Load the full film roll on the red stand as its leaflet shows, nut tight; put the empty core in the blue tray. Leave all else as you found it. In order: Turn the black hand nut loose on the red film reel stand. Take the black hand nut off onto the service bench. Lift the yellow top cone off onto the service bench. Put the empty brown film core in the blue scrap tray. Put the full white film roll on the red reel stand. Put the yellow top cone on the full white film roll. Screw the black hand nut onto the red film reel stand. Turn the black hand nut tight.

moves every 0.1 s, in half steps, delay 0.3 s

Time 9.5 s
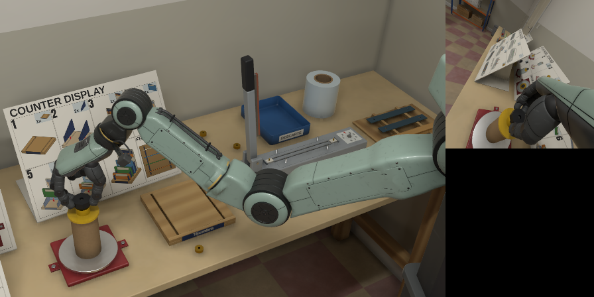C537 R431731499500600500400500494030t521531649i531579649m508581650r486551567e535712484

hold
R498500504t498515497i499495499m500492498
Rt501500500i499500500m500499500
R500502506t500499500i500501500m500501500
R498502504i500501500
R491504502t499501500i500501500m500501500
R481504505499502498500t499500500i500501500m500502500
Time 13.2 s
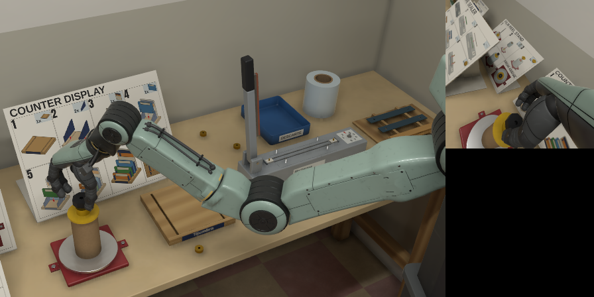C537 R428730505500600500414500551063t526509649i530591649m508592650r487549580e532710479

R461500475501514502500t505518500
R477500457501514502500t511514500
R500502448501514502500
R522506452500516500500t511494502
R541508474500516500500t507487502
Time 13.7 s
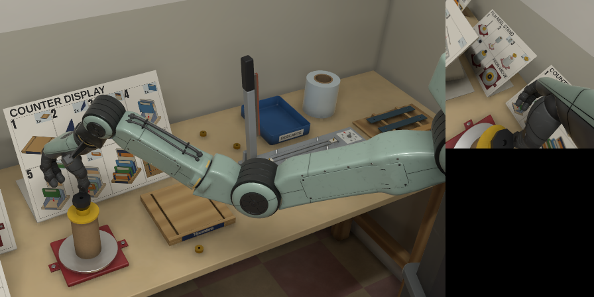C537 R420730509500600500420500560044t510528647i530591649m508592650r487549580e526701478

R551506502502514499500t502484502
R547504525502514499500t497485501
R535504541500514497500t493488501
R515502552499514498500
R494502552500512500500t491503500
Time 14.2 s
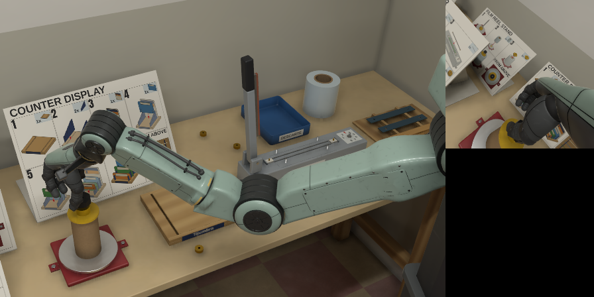C537 R427730501499600500427499569049t530523648i530591649m508592650r487549580e530709473

R474502540502512499500t492510500
R459500519502514499500t496516500
R457500492501514502500t504518500
R464500470501514502500t510515500
R483502452501514502500t512506501
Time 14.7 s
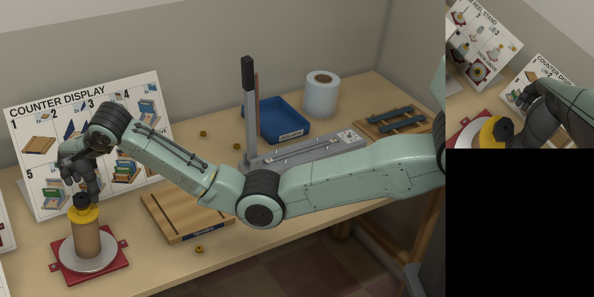C537 R427730512501600500435501576063t511509648i530591649m508592650r487549580e527702477

R505502446501514502500t512496502
R528506456501514502500t509488503
R547508479502516499500t504483503
R552506506502516499500t497483502
R547502525500514500500t494488500
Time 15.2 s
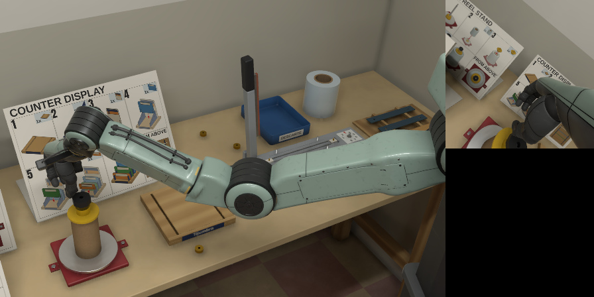C537 R422729504500600499444500583036t524536647i530591649m508592650r487549580e525700471

R543502527499512498500t493493500
R536502515500514497500t492500499
R506500485502514499500t493504499
R478498458502512499500t496505500
R479496466t499505500
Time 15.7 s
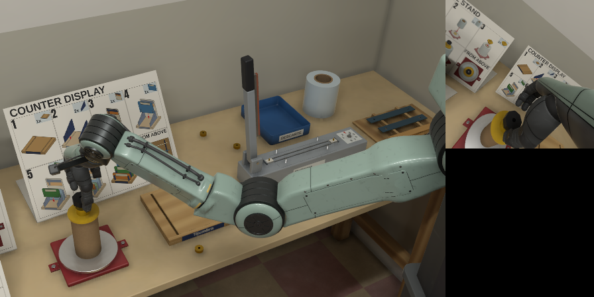C537 R433730505499600499455500589059t523513649i530591649m508592650r487549580e530708471

Rt501504500
R501500502
hold
hold
hold
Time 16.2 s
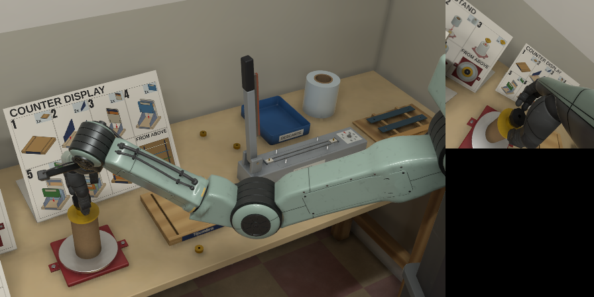C537 R431729500500600500461500592052t519520649i530591649m508592650r487549580e527704467

hold
hold
R501500502500498500500t500501500i500499500m500498500
R500500500500494500500t500504500i500496500m500495500
hold
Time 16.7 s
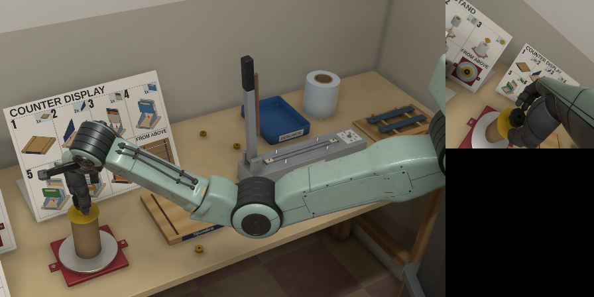C537 R431730500500600500461500592052t519520648i530591649m508592650r487549580e527704467

Rt500504500i500496500m500495500
Rt500504500i500496500m500495500
Rm500495500
Rt500504500i500496500m500495500
Rt500504500i500497500m500495500
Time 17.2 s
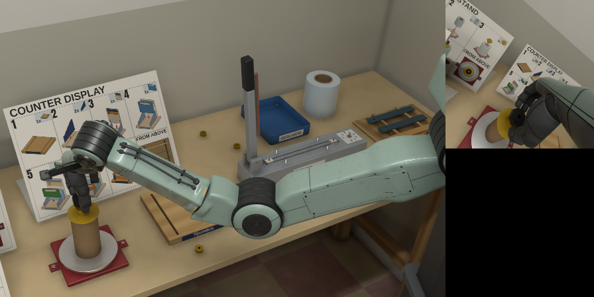C537 R431730500500600500458500591043t519524648i530587649m508586650r487549580e527705468

Rt500504500i500497500m500500499
Rt500499500i500497500m500501499
R502498499t500506499i500499500m500496499
R500496500500498500500t501516496i499494498m500489497r500500497
R500496500500486500500t502522495i499491498m499487497r500500496
R500498500500472500500
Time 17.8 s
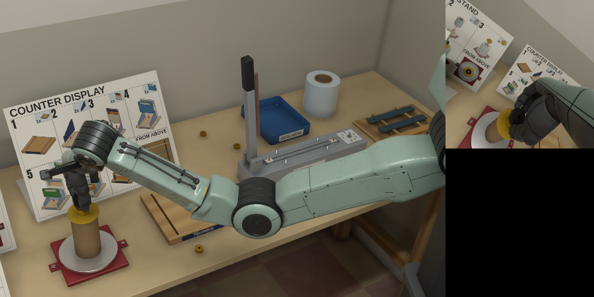C537 R431729500500600500458500591036t519527649i531582650m508583650r487549580e527705468

R502496499500462500500t502523494i499490498m499488496r500500497
R500498500500456500500t501522494i499492498r500500497
R500498500498452501500t500521494r500500497
R500498500498450501500t500524493i499490497m500487495r500501497
R500498500500448500500t500527492i498489497m500486495r500501497
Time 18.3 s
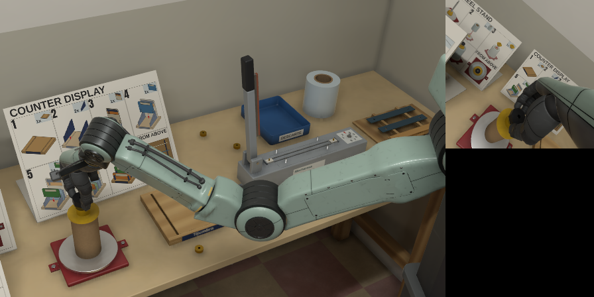C537 R431729500501600501439500579032t521530649i531581650m507581650r487549575e530710470

R500498500500446500500t500528491i498488497m500485494r500501497
R501498502497446500500r500501497
R501500502497446500500r500501497
R501500502497446500500
R501500502497448500500
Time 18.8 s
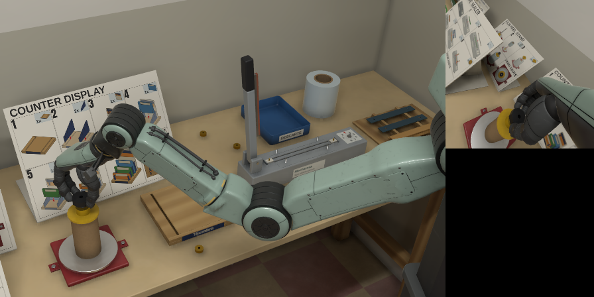C537 R431729500500600501408500540031t520530648i530581649m507581650r487550570e534714478

R501500502498452501500
R501500502500456500500
R500500500499460498500
R500500500497466500500
R501498502497480500500
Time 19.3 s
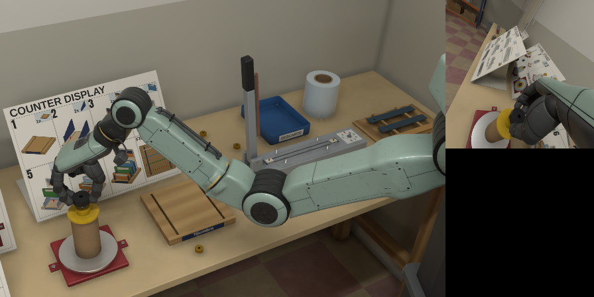C537 R431729500500600501400500492031t520531648i531581650m507581650r487551568e534711485

R501494502
R500494500t500525493i499489497m501486495r500501500
Rt499518495i499492498m501489496r500501499
hold
Rt499519495
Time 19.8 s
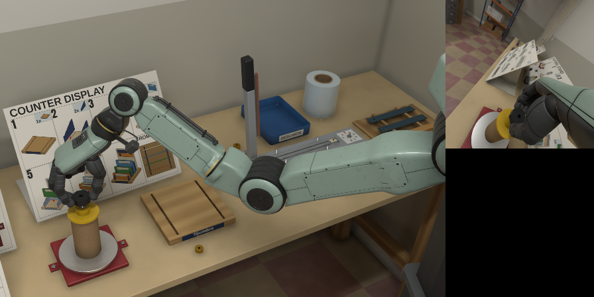C537 R431728500500600500404500472031t520531648i531581650m507581650r487551568e533707489

hold
hold
hold
R500488500
R501474502
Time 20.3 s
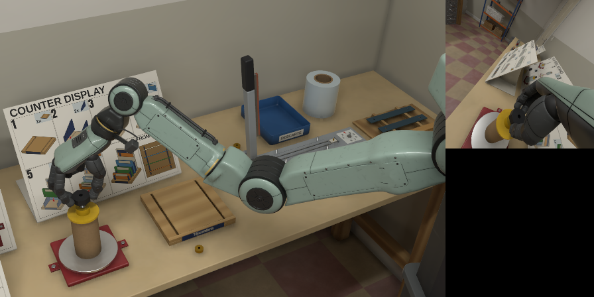C537 R431728500500600500404500472032t519530648i531581649m508581650r486552567e533707489

R505458506500504500500
R510452515500510500500
R520472533501520502500
R531506547500530500500
R532530551500534500500t501521495m500488496r500500501
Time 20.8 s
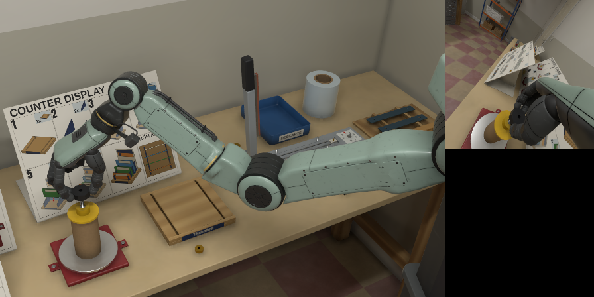C537 R432722501500600500403500474032t519530648i531581649m508581650r486552567e531705490

R529538546502534499500t501524493i498490497m500486495
R525544542502534499500t502527492i498489497m500485494
R522546536500536500500t502528491i498488496m500484494
R522550536501536502500
R522554536503534500500
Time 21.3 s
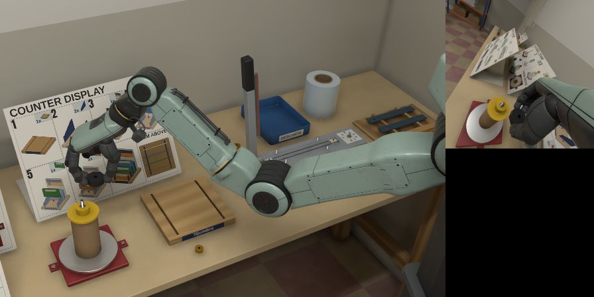C537 R439726513500600500400500503032t519530648i531580649m508581650r486552567e539715491

R524554535502534499500
R527554535502534499500
R527554535503534500500
R525554533503534500500
R519564526502528499500
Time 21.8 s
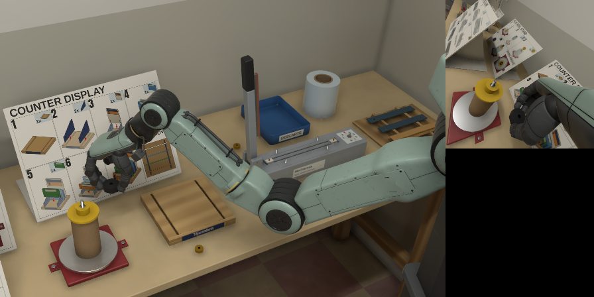C537 R445740523500600500407500536031t519530648i531580649m508581650r486552568e547725488

R513578515502518499500
R506578508501508502500
R504572502
R502556499500500500500
R500542500
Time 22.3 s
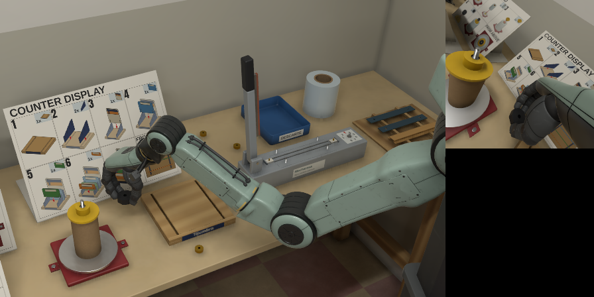C537 R451759530500600501419499558031t519530648i531580649m508581650r486552568e554732486

R500530500
R502520499t502521494i498492498m499487495r500500499
R502510499t502519495i498493498m499488496
hold
Rt501519495m500489496
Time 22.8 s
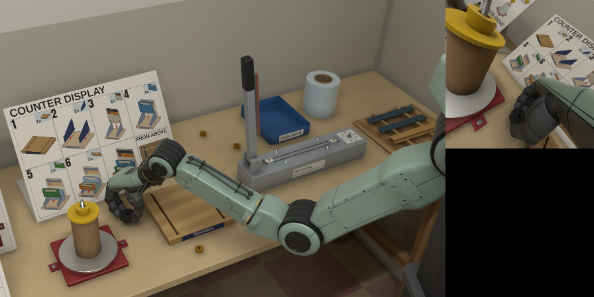C537 R451771530500600501419499558031t519530648i531580649m508581650r486552568e556734485

Rt501522494i499491498m500487495
Rt501525493i499489497m500486495r500500501
Rt501528492i498488497m500485495
hold
Ri498488497m500485494
hold
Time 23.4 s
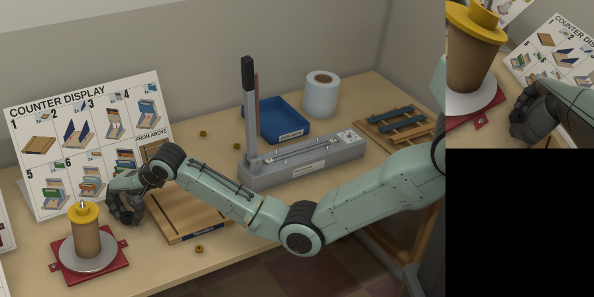C537 R451772530500600502419499558031t520530648i531581649m507581650r486552567e556734485

hold
R500500500t500514497i499494499m500492498
Rt500501500i499500500m500500501
Rt500499500i500501500m500501500
R500500500
Rt500500499i500501500m500501500
R500496500t500499500i500501500m500501500
R500476500t500496500i500505500m500505500
R500454500t500491500i500510500m500510499r500498505
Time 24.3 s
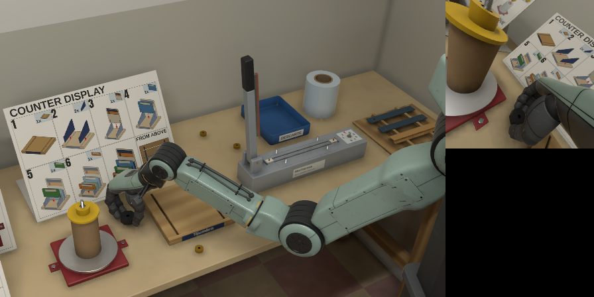C537 R451772530500600501419499558036t520528648i531582649m507583650r486552568e556734485

R500450500i500510500r500497508
R500460500i500506500r500497508
R498476501m501501500r500499506
Rr500500504
Rr500500503
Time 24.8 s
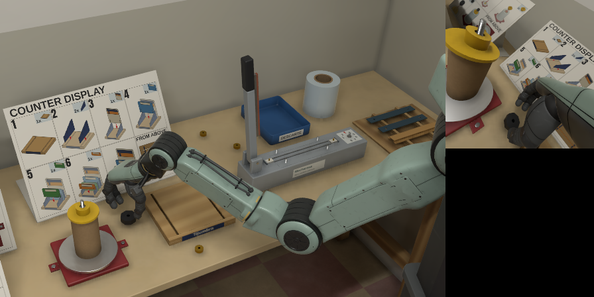C537 R451762530500600502419499558054t520519648i531593649m507593650r487549575e554733485

hold
Rt500500501
Rt500497501i499505501m499495498
Rt500487502i496515502m498476485
Rt500479501i493521501m498466466
Rt500477499i493524498m500467450
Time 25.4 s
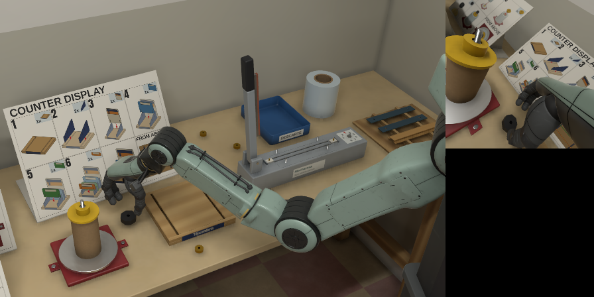C537 R451761530500600501419499558056t520518649i531594650m508592649r487548579e554732486

Rt500480497i493514498m501484458
Ri497510498
Ri497504499m501499490
hold
hold
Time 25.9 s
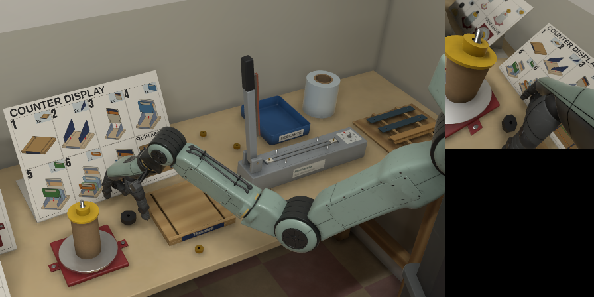C537 R451761530500600501419499558080t520489648i521623649m508553593r487548579e554732486

R495488491495506504500t500507501i500499500
R490474482491514508500t500510501i500495501
R487458472486520512500t500513501i500492501
R486448465484524516500t500511500i500491501
R486444462483526517500t500511500i500490500
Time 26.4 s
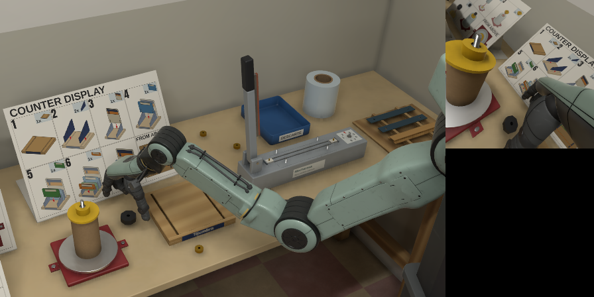C537 R449758528497600498422499562075t520493648i520623649m508552590r487548579e553732485

R489444462483526517500t500511500i500490500
R490444464484526519500t500511500i500490500
R490448466485526520500t500511500i500490500
R488454471485524520500t500511500i500489500
R487460475485524520500t500503500i500489500
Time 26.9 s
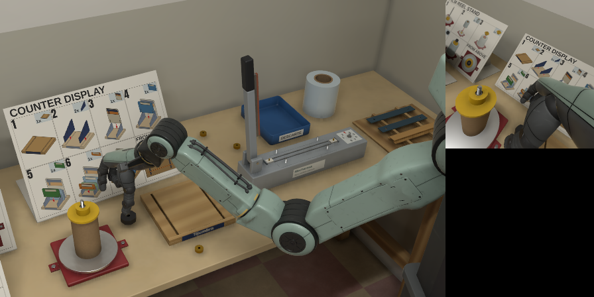C537 R445743518478597486440498580050t520511649i520607650m508552590r487548579e551731481

R484464477487526522500t500502500i500495500
R481470477490526522500t500502500i500495500
R482472479491526523500i500496500
R482474479491526523500t500502500i500497500
R485476479494526524500t500510499i501489499m500500497r500500498
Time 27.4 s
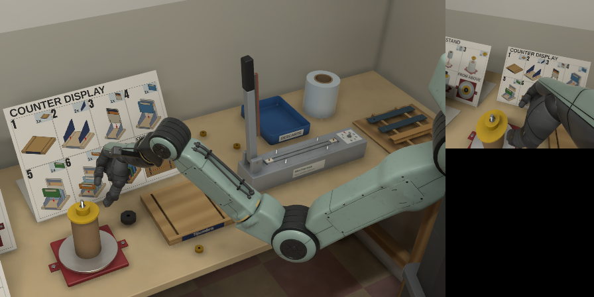C537 R440732510455588482461499592035t520519649i520594650m508552590r487548579e551732477

R485474476495526525500t500501500i500499500m500501500r500500501
R488476473495526525500t500506499i500494499m500500499r500500499
R488482473497526524500t500496501i499505501m500500502r500500501
R490502472498524523500
R491522474498522520500r500500501
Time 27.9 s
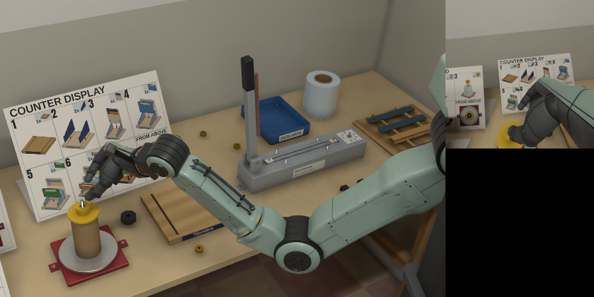C537 R435724504433573491486499599026t520525648i520587650m508553588r487548579e552734470

R494542484499514514500
R499554496
R501550502
R501536502
R500520500
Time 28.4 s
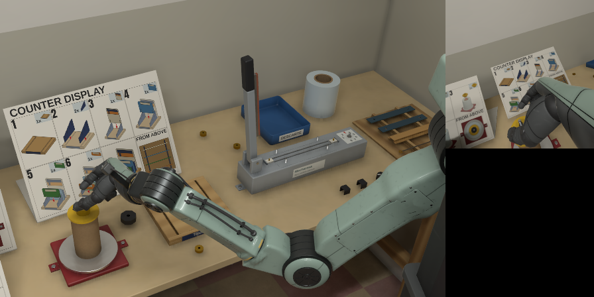C537 R432731500422563501502500600030t520522649i520591650m508552590r487548580e556738464

hold
hold
hold
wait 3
Rt500506500i500495500
Rt500507500i500494500
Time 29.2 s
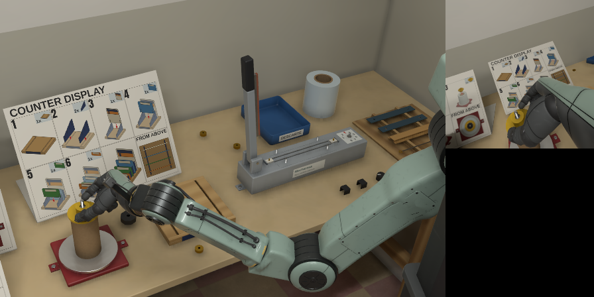C537 R432736500422563501501500600030t520522649i520591650m508552590r487548580e558739464

Rt500507500i500494500
Rt499506500i500493500
Rt500505500i501493500
Rt500505500i501493500
Rt500505500i501493500
Rt500501500i500496500
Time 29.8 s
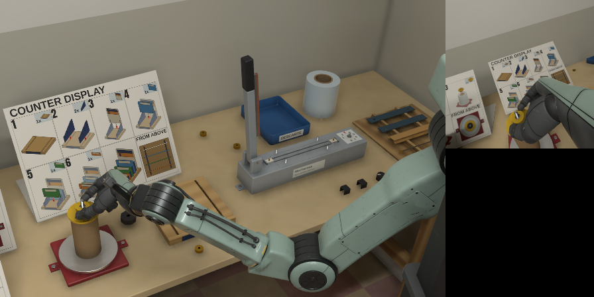C537 R432736500422563501501500600016t519531649i520582651m508552590r487548580e558739464

Rt500506498i500493498m500500499r500500499
Rt501513496i502487496m500500496r500500497
Rt502519494i503483494r500500496
Rm500500496
R502486499i502483495m500500496r500500497
R502466499m500500496r500500497
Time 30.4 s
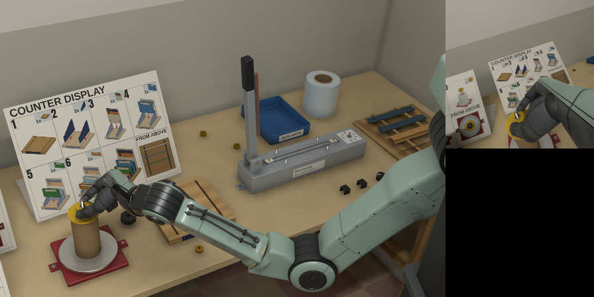C537 R432736500422563501501500600012t519533649i521577650m508552587r487548578e558739464

R500438500t501517496m500500496r500500497
R500414500m500500496r500501497
R518416500m500500496r500501497
R550438497500504500500
R573476488500506500500t502518495m500501497r500501497
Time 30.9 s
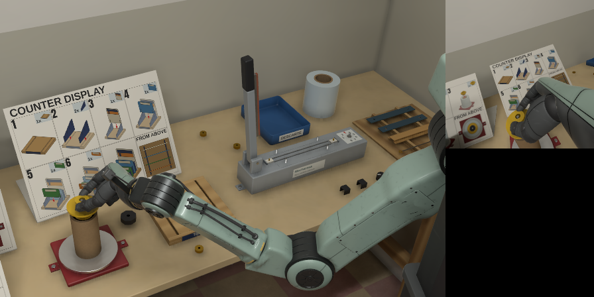C537 R432726500422563501501500600011t519534649i521577650m508553581r487548573e553736464

R580518474500506500500
R578546468500508500500
R572554468499510498500m500501499r500502498
R570556481500512497500
R575558502502512499500
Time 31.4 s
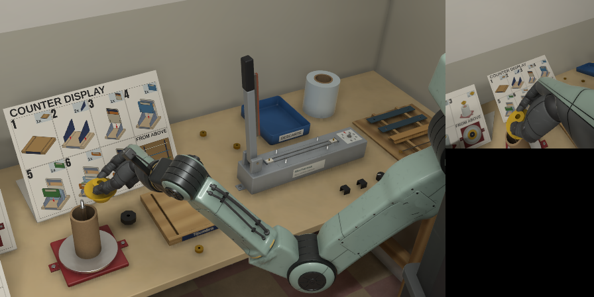C537 R449719496422562504506500600012t519534649i521577650m508554577r487550569e563742461

R570566515500512500500
R558580514499510498500
R542592506499506498500
R527592501500504500500
R516586500
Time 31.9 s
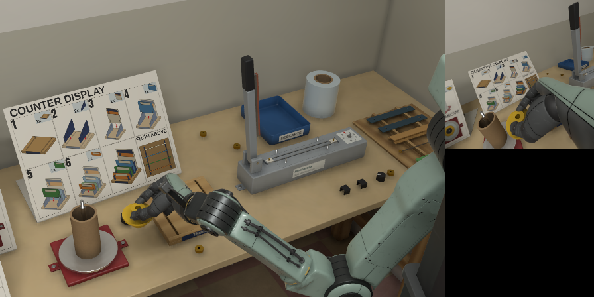C537 R468735495423563513516500599012t519534649i521577650m508554576r486552567e583752460

R506580500
R503566500
R502550499
R500534500
R500524500
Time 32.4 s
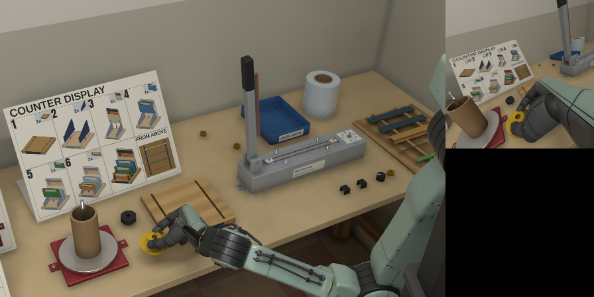C537 R473759496424563514518500598012t519534649i521577650m508554576r486552567e595755460

R500516500
hold
hold
hold
hold
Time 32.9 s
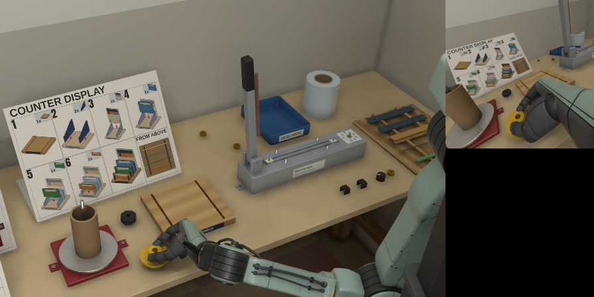C537 R473766496423563514518500598012t519534649i521577650m508554576r486552567e597755460

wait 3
R500500500t501509498i501491498
Rt499500500i500499500
R500498500t500499500i500501500
hold
R500500500t500499500i500501500
R500498500
R500484500t500495500i499505500m500500501r500500501
R500470500t500492499i499508499m500501504r500498505
R500458500t500490499i499510499m500498508r500498506
R500454500t500493500i499509500m500497510r500499506
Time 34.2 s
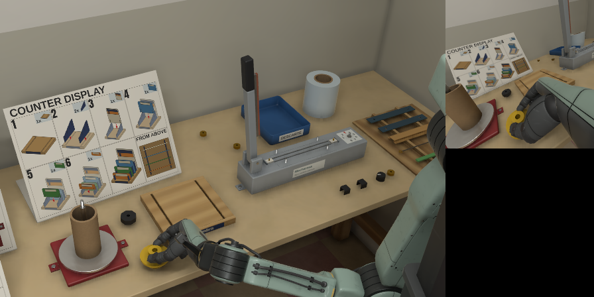C537 R473765496424563514519500598017t519531649i520580651m508554576r486552567e596755460

R500460500i500505500m500498509r500499507
R500472500r500499506
R500486500r500498505
Rm500500501
R500500500
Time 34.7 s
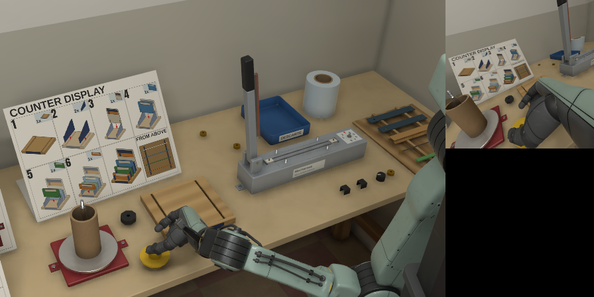C537 R473754496424563514518500598032t519521649i519591650m508552588r487549577e593755460

hold
Ri500501500
Rt500492501i500511499m499502506r500500501
Rt500473499i502526496m498516528r499503518
Rt500450489i505551484m497556545r497532548
Rt499447480i507548481m498586535r495582550
Rt500465482m499586509r497601523
Rt499482486i504516489m500553492r500575496
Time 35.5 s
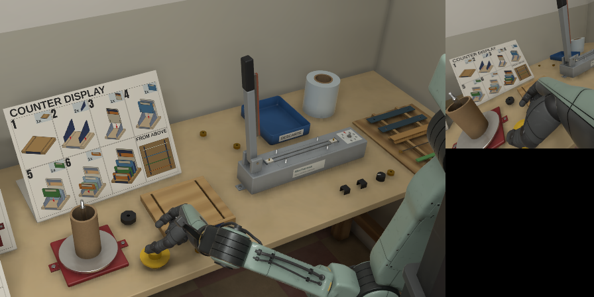C537 R473754496424563514518500598060t519505649i520609648m507559607r486548590e593755460

Rt501494493m500522492r502529491
Rt501497496m500506496r501511494
Rt501499497
Rm500501499
R497498500t500502501i500498502m500499502r500499502
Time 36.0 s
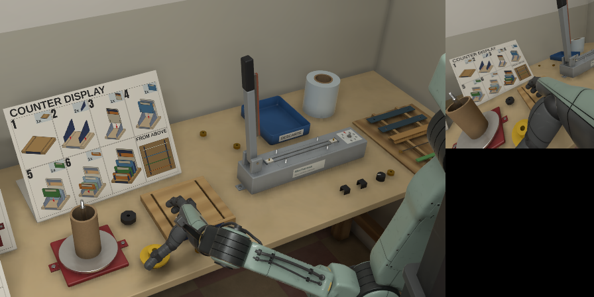C537 R473754496424563514518500598115t519457627i528654627m505654628r484650626e593755460

R481488503501500502500t500505504i500495505m500495505r500494506
R463474505501500504500t500507508i500492508m500492508r500491509
R441460508500500506500t500510509i500490509m500490509r500489509
R426452508501500507500t500512509i500489509m500489510r500489509
R418448509502500509500t501511507i500488509m500488509r500489508
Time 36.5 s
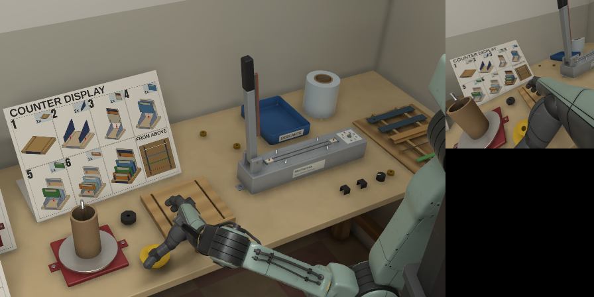C537 R470752496423562515518500598115t519460629i528652630m505652630r483652627e589754460

R417446510502500509500i500488508m500488508r500489508
R418442511502500509500i500488507m500489507r500489507
R420442510502500509500t500502502i500489507m500489507r500488506
R421452509501500507500t499502501i500489505m500489504r500488504
R427470509501500507500t500505502i500490503m500489502r500489502
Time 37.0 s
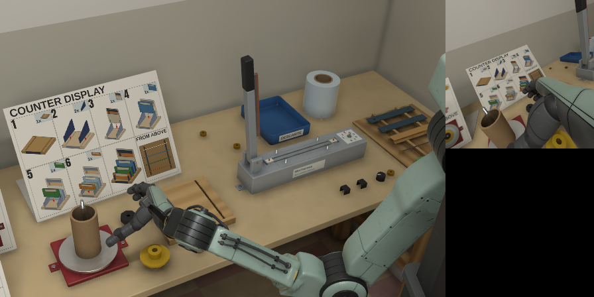C537 R449738498419556515518500598115t520475641i527634644m505635644r484635641e568745460

R454516505t500507504i500490502m500489501r500490500
R486560502t500509505i500492500m500490500r500490500
R500574500t500511505i500494500m500489500r500495500
R503564500t500512503i500496500m500495500r500495500
R502550499t500511501i500495500m500496500r500496500
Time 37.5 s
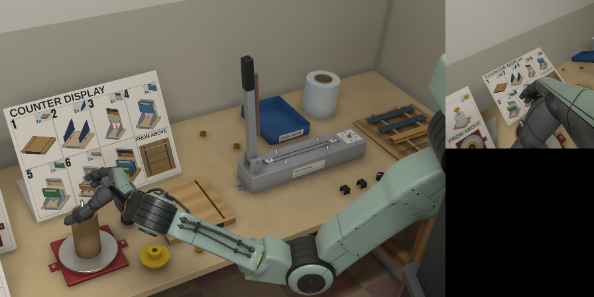C537 R431734500416552516519500598115t520481645i527618650m505618650r484617645e557738461

R502538499t500509500
R500520500m500498500
Rt500505500i500499500
Ri500498500m500499500
Rt500507501i500496500m500498500
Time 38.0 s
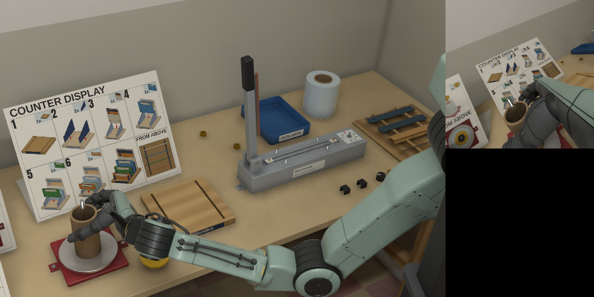C537 R431748500416552516518500598092t520498649i527610650m505609649r484610645e560741461

Rt500501500i500499500m500500501
Rt500501500i500501500m500501500
Rm500501500
hold
hold
Rt500503500i500496500m500497500r500497500
